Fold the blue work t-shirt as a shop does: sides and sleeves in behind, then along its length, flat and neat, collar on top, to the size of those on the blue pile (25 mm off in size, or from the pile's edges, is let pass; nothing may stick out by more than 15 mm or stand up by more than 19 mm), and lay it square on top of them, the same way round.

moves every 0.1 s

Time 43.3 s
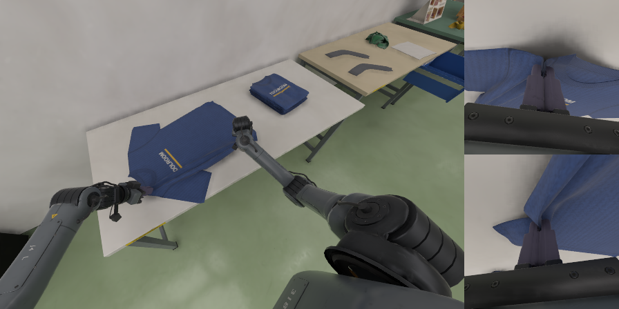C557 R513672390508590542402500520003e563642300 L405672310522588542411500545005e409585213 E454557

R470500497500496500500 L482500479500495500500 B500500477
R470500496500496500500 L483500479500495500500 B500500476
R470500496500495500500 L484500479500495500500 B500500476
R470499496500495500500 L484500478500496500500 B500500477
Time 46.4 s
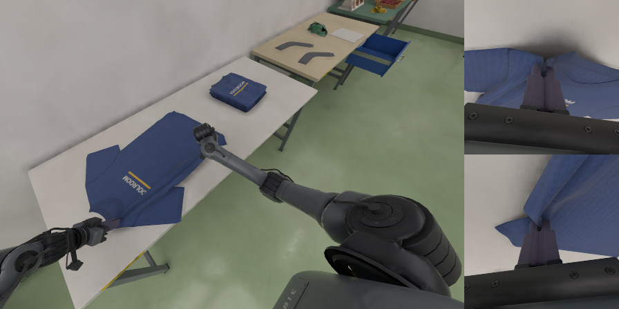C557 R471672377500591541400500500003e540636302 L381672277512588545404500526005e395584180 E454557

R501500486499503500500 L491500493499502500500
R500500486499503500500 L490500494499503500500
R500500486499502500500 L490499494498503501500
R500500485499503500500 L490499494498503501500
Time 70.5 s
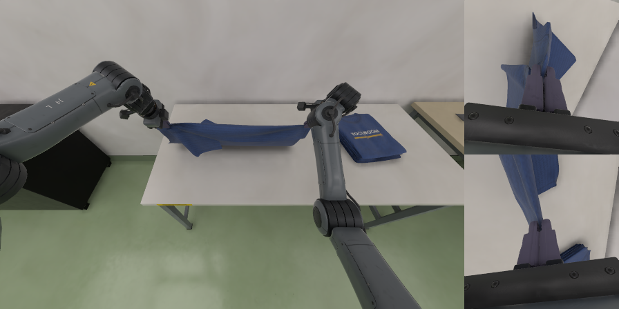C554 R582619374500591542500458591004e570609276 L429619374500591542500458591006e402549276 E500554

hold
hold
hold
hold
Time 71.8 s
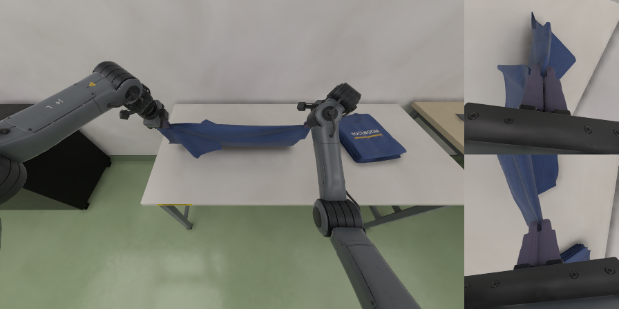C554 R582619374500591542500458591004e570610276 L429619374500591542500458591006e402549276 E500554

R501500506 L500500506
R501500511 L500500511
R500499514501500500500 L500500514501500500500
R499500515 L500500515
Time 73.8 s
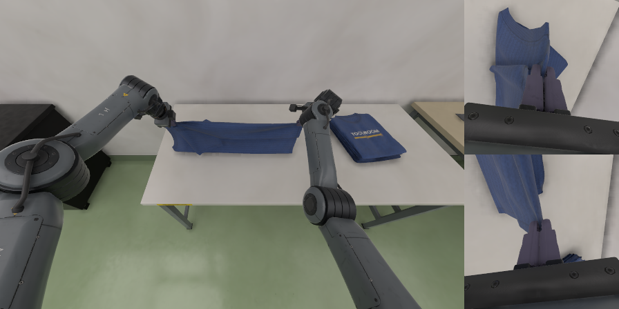C554 R582631389500588547500453588004e561601281 L429631390500588547501453588006e418560284 E500554

R501503493 L500504493501500500500
R501504491 L500503491
R500503489501500500500 L500503489
R500502487 L500502487501500500500
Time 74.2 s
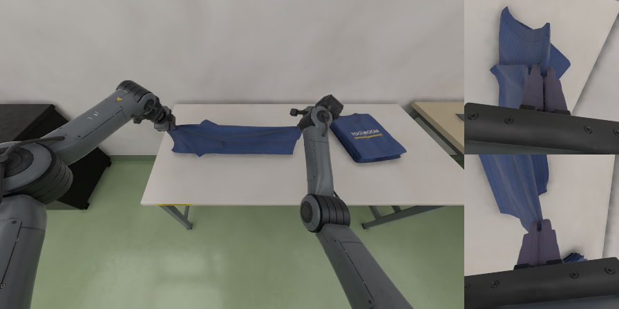C554 R582632385500587549500451587004e561607278 L429633385500588548500452588006e411559281 E500554

R500502486 L500502485e480493491
R500502485 L500501485
R500502485501500500500 L500501485
R500501485 L500501485501500499500
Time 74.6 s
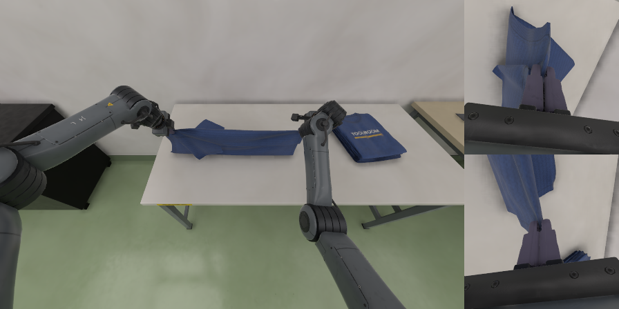C554 R582633378500587549500451587004e562615274 L429633379500587549500451587006e402557278 E500554

R500501485 L500501485
R500500486 L500500486
R501500488 L500500488
R501500490501500500500 L499500489
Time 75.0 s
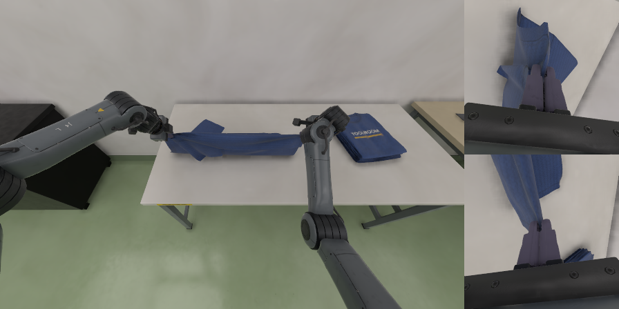C554 R582633372500587550500450587004e564621270 L428633373500587550500450587006e396556274 E500554

R500501494 L500500493
hold
hold
hold
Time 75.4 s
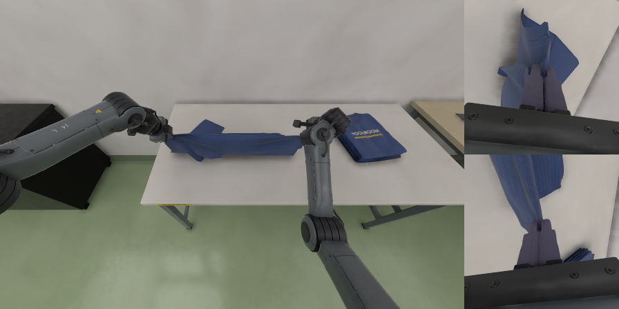C554 R582633371500587550500450587004e564622268 L429633372500587550500450587006e394556273 E500554

hold
hold
hold
hold
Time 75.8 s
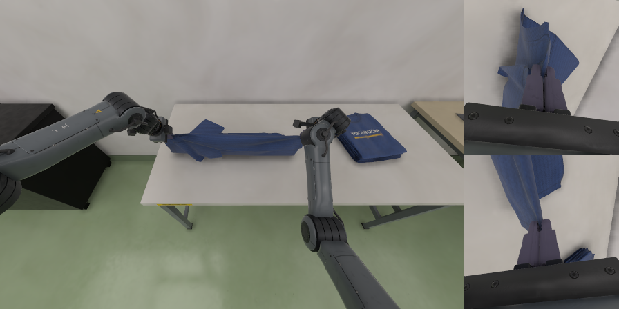C554 R582633371500587550500450587004e564622268 L429633371500587550500450587006e394556273 E500554

hold
hold
hold
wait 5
R501500499 L500500499
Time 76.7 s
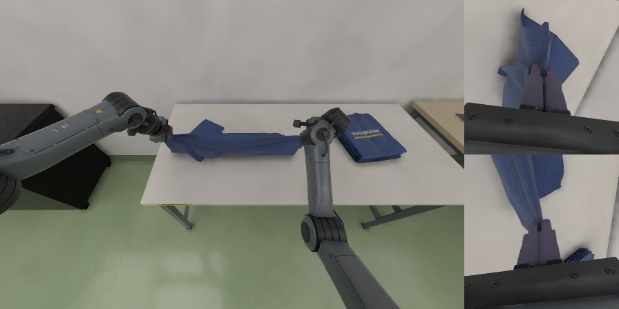C554 R582633371500587550500450587004e564622268 L429633371500587550500450587006e394556273 E500554

R501500495 L500500496501500500500
R500500491 L500500492
R500500488501500500500 L499500487501500500500
R500500486502500500500 L499500485501500500500
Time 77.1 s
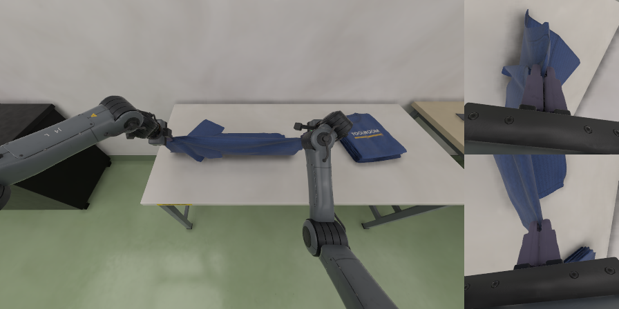C554 R582633367500586551500449586004e566625266 L428633367500586551500449586006e391556271 E500554

R500500484 L500500484502500500500
R500500483501500500500 L500500484
R500500483501500500500 L500500483501500500500
R501500483501500500500 L500500483501500500500e490495491
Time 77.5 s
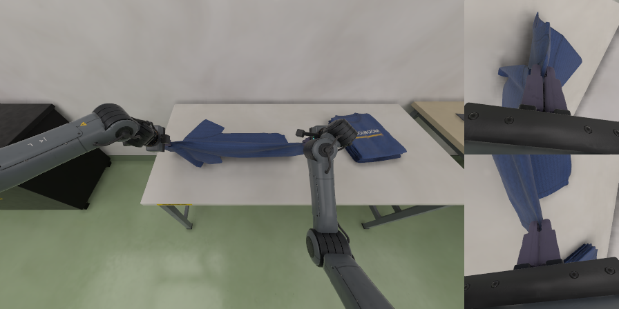C554 R582633360500585553500447585004e569631260 L428633360500585553500447585006e385556267 E500554

R500500484501500500500 L500500484501500500500e490497491
R500500486501500500500 L500500485501500500500e490500491
R500500488501500500500 L500501487501500500500
R500500490501500500500e508504493 L500499490
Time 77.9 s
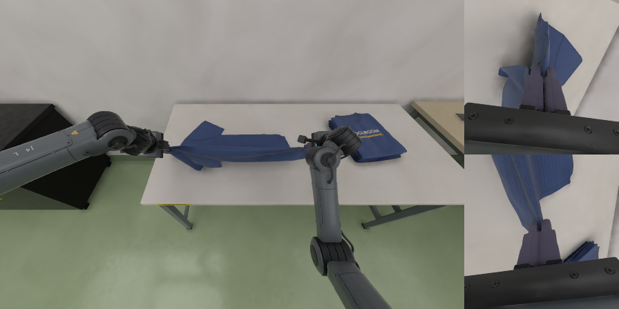C554 R582633353500584554500446584004e572635255 L428633354500584554500446584006e381555263 E500554

R500500494
L499500499
hold
hold
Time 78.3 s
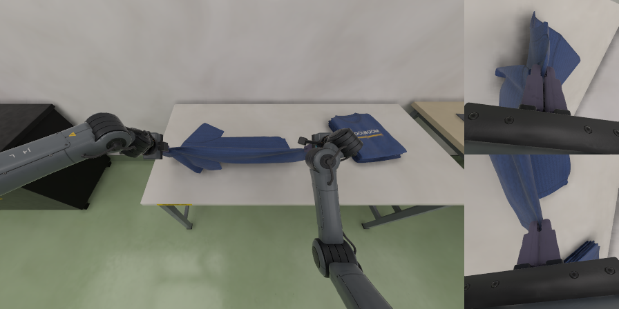C554 R582633352500584554500446584004e574635255 L428633353500584554500446584006e380555262 E500554

hold
hold
hold
hold
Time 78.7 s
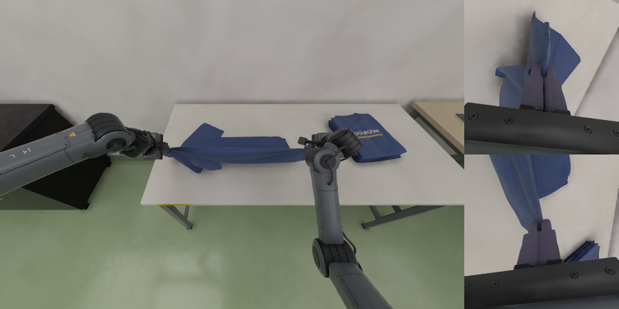C554 R582633352500584554500446584004e574635255 L428633353500584554500446584006e380555262 E500554

hold
hold
hold
hold
hold
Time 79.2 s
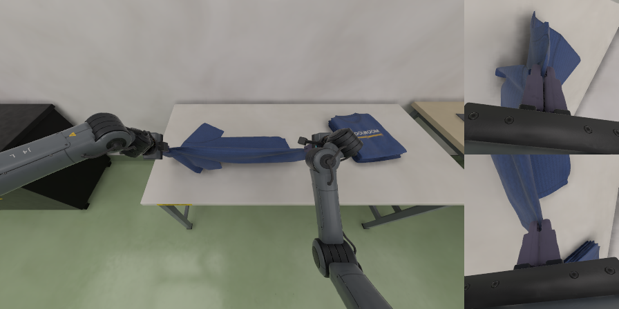C554 R582633352500584554500446584004e574635255 L428633353500584554500446584006e380555262 E500554

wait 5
R500499500 L500499500
R500496500e500496500 L500496500e500496500
R500492500e499492500 L500492500e500492500
R501489500e499489500 L500489501e500489500
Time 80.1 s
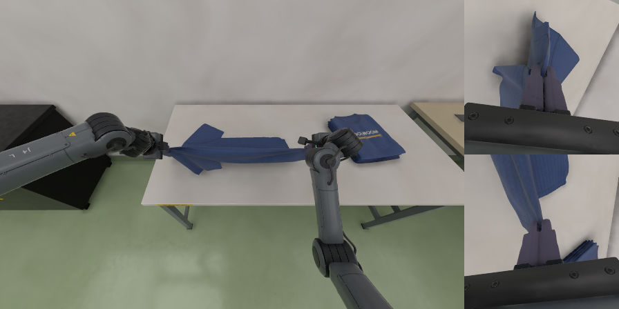C554 R582633352500584554500446584004e574636255 L428633353500584554500446584006e380556262 E500554

R500487500e499487500 L500487500e500487500
R500483500e500483500 L500483500e500483500
R500480500e500480500 L500480500e500480500
R500477501e501478500 L500477500e500478500
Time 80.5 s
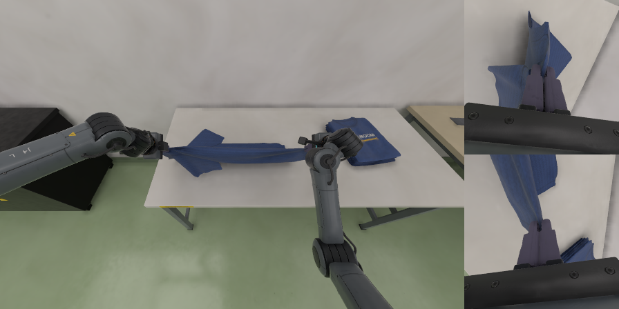C554 R582633352500584554500446584004e574636255 L428633353500584554500446584006e380557262 E500554

R500474500e502478501 L500474500e500477499
R500474500e503478501 L500474500e500478499
R500478500e501479501 L500478500e500479500
R500481500e499480500 L500481500e500480500
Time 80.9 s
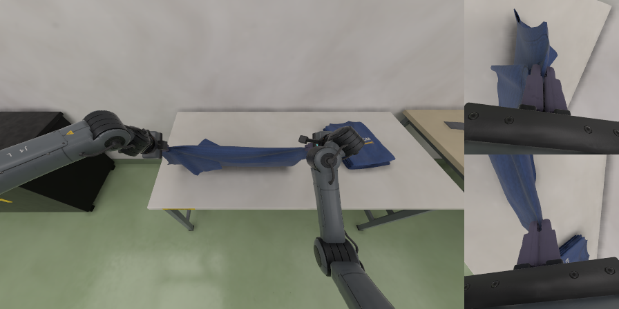C554 R582631352500584554500446584004e575636255 L429631353500584554500446584006e380556262 E500554

R501480500e500480500 L500479500e500479500
R501480500e500480500 L500480500e500480500
R500479500e500480500 L500480500e500480500
R500481500e499480499 L499481500e500480500
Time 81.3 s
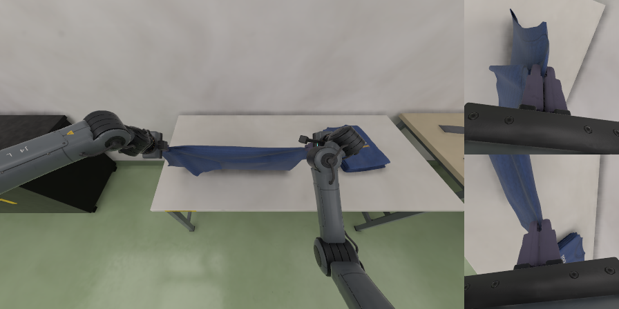C554 R582631352500584554500446584004e575636255 L429631353500584554500446584006e380556262 E500554

R500480500e499480500 L499479500e500480500
R500479500e501479500 L500478500e500480500
R500479500e500479500 L500479500e500479500
R500478500e500479500 L500479500e500478500
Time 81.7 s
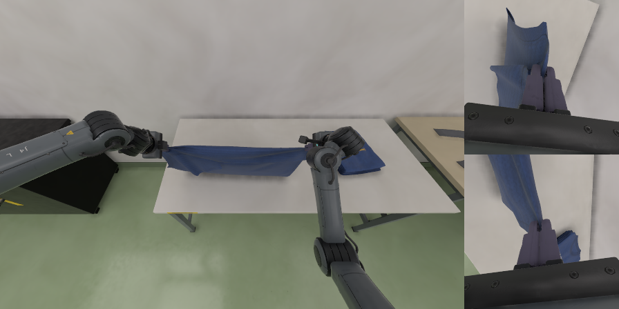C554 R582632352500584554500446584004e575636255 L428632353500584554500446584006e380556262 E500554

R500479500e500480500 L500479500e500479500
R501480500e500480500 L500480500e500480500
R501481500e499480500 L500481500e500480500
R500479500e500479500 L500479500e500479500
